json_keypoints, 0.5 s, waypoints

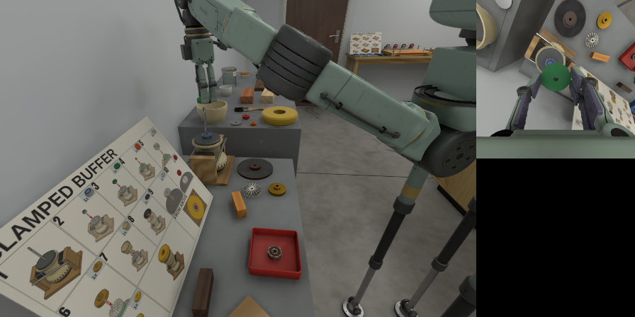R 743 -236 283, -1 1 -100, -48 88 1, 52. Camera 620 438 470, 4 -85 -52, -100 -3 -4
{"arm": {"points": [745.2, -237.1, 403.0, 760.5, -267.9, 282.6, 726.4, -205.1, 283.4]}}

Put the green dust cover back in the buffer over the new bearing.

{"arm": {"points": [756.2, -249.5, 385.8, 771.1, -276.4, 265.7, 741.2, -221.5, 266.0]}}
